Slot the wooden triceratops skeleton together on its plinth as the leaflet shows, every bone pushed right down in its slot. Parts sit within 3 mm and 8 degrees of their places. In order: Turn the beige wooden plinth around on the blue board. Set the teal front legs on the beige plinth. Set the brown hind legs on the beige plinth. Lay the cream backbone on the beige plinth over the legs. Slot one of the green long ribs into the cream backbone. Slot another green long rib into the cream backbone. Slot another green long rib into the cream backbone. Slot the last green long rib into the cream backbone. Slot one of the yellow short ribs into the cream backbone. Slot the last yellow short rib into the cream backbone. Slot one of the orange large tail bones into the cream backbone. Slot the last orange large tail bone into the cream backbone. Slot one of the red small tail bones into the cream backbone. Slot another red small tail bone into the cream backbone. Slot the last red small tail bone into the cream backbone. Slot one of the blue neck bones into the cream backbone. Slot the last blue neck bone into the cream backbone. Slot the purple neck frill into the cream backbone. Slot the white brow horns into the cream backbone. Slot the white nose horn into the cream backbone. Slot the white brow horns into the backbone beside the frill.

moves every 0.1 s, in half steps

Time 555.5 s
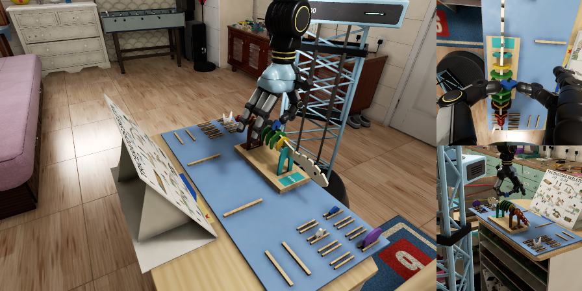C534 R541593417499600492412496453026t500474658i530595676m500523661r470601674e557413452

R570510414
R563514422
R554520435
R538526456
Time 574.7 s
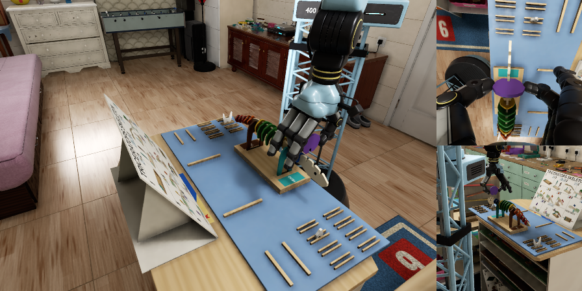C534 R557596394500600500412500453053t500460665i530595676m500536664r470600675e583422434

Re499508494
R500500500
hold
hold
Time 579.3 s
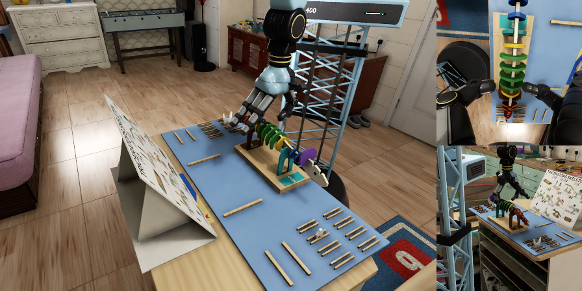C534 R538599435498600498412497452048t500463659i530623658m500534661r470620661e555416451

R454514597501500498500r500503497
R454516597i500503497r500503497
R454516597503502499500i500503497
R454518597r500503497
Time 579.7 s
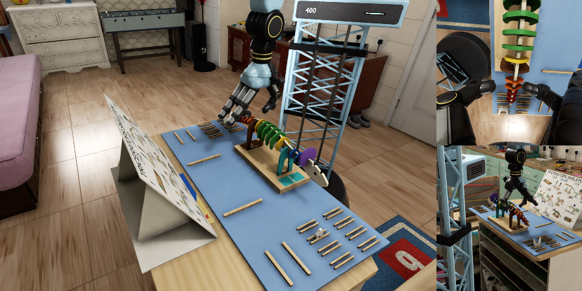C534 R529602455499600499412498452048t500463659i530623659m500534661r470618662e539417462

R453518594501502498500r500506495
R452520593
R452522593r500508493
R455524592r500503497
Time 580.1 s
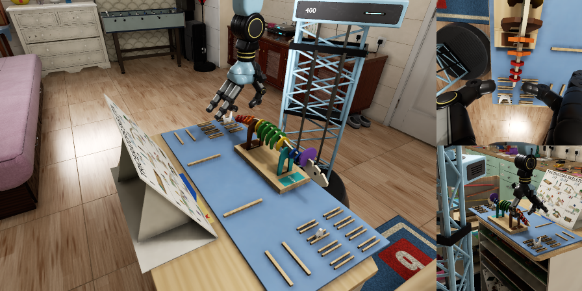C534 R519606474500600499412499453048t500463659i530622659m500534661r470625657e524421475

R457524592
R457530592503502499500
R456534590
R461542582
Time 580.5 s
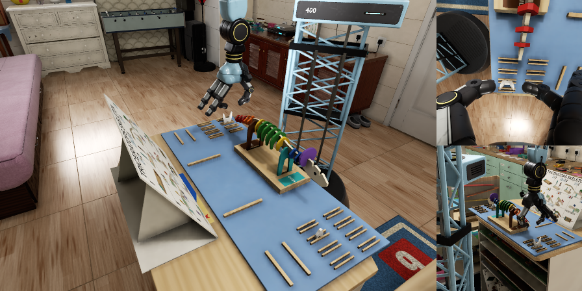C534 R511613492500600500412500453048t500463659i530622659m500534661r470624657e512427489

R468544572500500500500
R477548550
R486546525
R497534508
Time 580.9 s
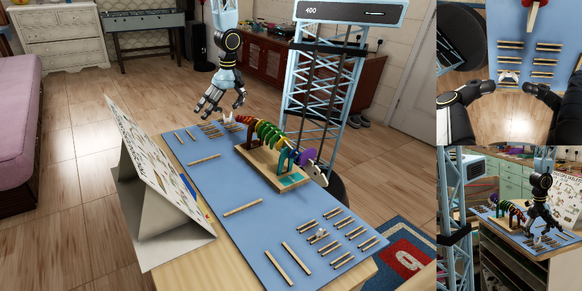C534 R507622501501600500412501453048t500463659i530622659m500534661r470624657e502436498

R499516502
hold
hold
hold
R502518501
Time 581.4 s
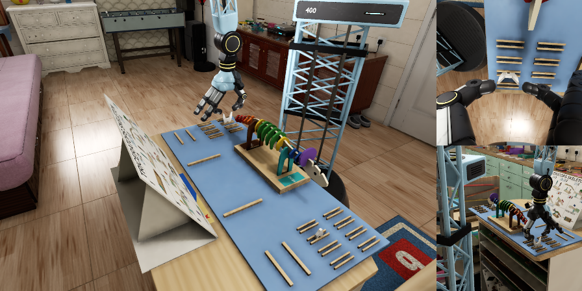C534 R507623501500600500412500453048t500463659i530622659m500534661r470624657e501438497

R502532501
R502536501
R498524499
R500512500
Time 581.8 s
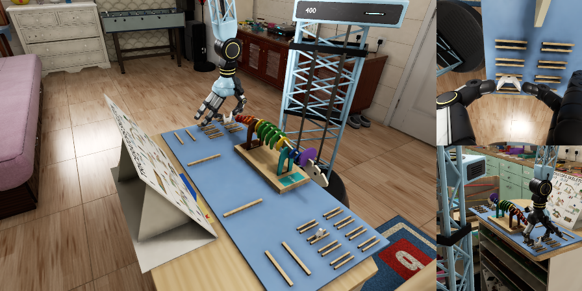C534 R507629501500600500412500453048t500463659i530622659m500534661r470625657e499444496

hold
hold
Rt500503499i500502498m500497499
Rt500505499m500496499
hold
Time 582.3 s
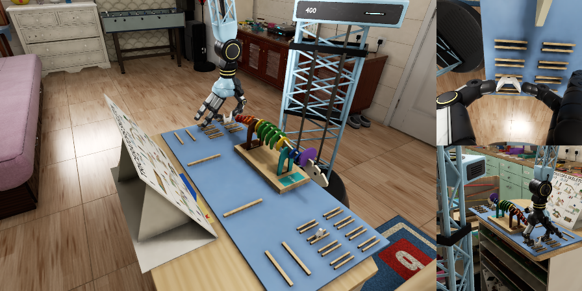C534 R507629501500600500412500453044t500465658i530621660m500532660r470625657e498445496

Ri500503497m500495500
Rt500504500m500495500
Rt500502500m500499500
Rt500503499i500503497m500498499r500498502
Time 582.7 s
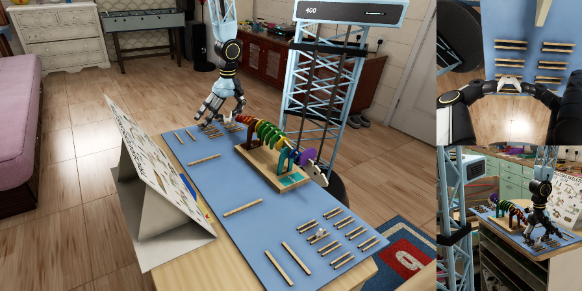C534 R507629501500600500412500453039t500468658i530621661m500530660r470625657e498445496

Rt500505498i500499500m500495497r500493506
Ri500495504m500492497
Rt500505498i500493505r500492506
R500492500i500495504r500492506
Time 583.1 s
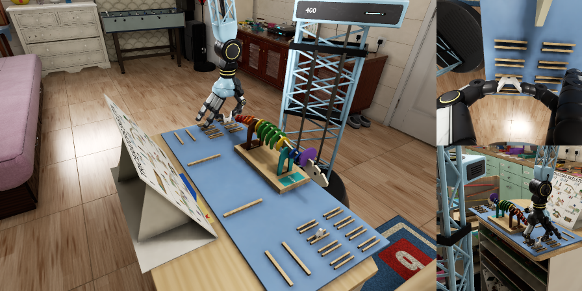C534 R507629501500600500412500453037t500469658i530613667m500529659r470618663e498445496

R500480500i500497502r500492506
R502460497i500499500r500492505
R507442490r500492505
R514426475i500496502r500492505
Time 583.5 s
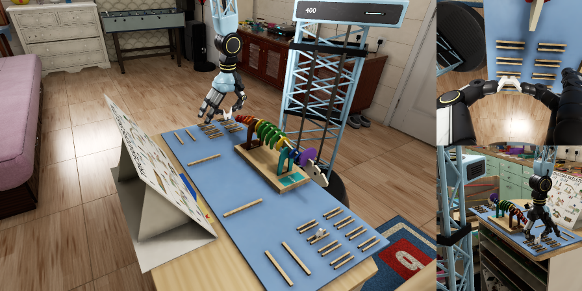C534 R507622500500600500412500453037t500469657i530608670m500529660r470608670e502438497

R522418455i500493504r500492505
R530418436i500492504r500492504
R537426424
R542436417501500498500i500495502
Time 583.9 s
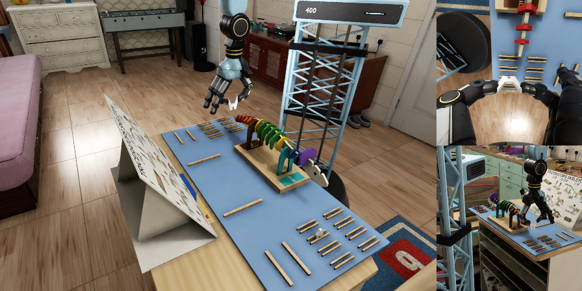C534 R513606489500600500412500453037t500469657i530600674m500529660r470598675e515422489

R542446410i500495502r500496501
R544452407
R547458406
R548462405
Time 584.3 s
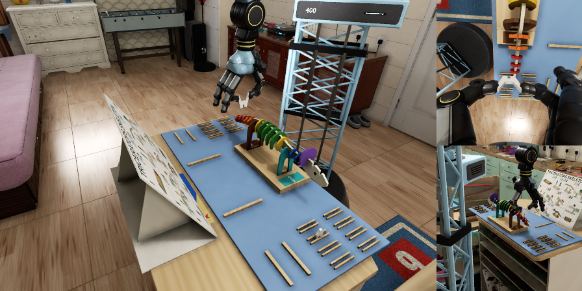C534 R521596470500600500412500453037t500469657i530596676m500529660r470594676e531412477

R548466405
R549468403
R549470403
R548474400
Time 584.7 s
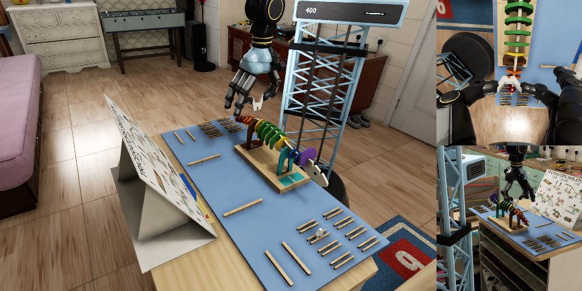C534 R531590451500600500412500453037t500469657i530595676m500529660r470594676e548407466

R548476400500498500500
R549480398
R549482398
R549486398
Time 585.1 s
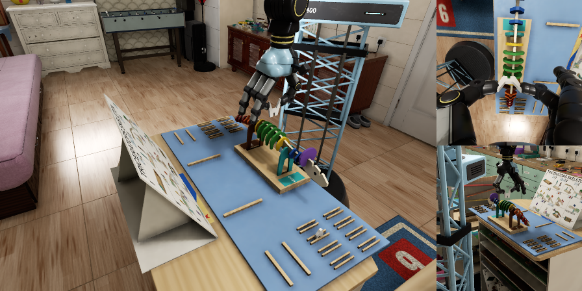C534 R540585430500600501412500453037t500469657i530595676m500529660r470594676e564406456

R546488399
R549492398
R549496398
R549504398
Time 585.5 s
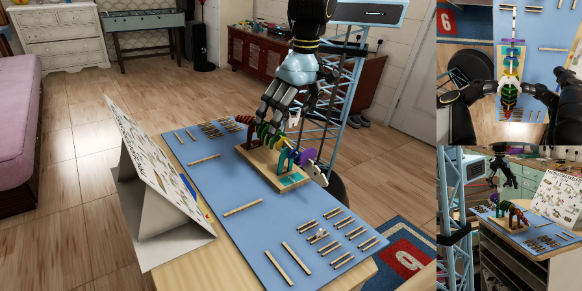C534 R550584410500600501412501453037t500469657i530595676m500529660r470594676e577408447

R546512399
R543524411
R535536427
R523548453
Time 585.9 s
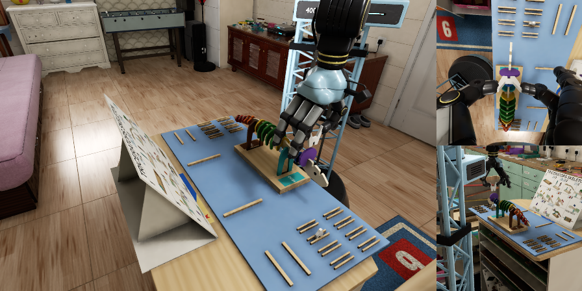C534 R558588392500600501412500453037t500469657i530595676m500529660r470594676e586416437

R510552478
R504540493
R500520500
hold
